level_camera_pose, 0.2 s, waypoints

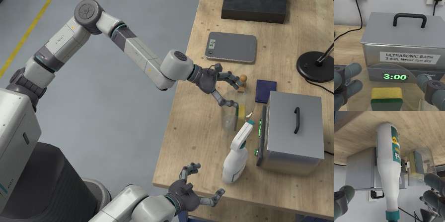R 52 903 355, 63 50 59, -68 -1 73, 84, tips 0 -51 145, 12 50 147, -12 50 147. L 167 874 648, 85 50 -19, -22 0 -98, 65, tips 0 41 145, 12 -41 146, -12 -40 146. Camera 1070, -6 83 56, 100 8 0
R513726339563550559432499573084t500500500i500500500m500500500 L542718412585550481478500402065t500500500i500500500m500500500

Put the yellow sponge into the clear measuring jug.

L533713414584550481479500402065
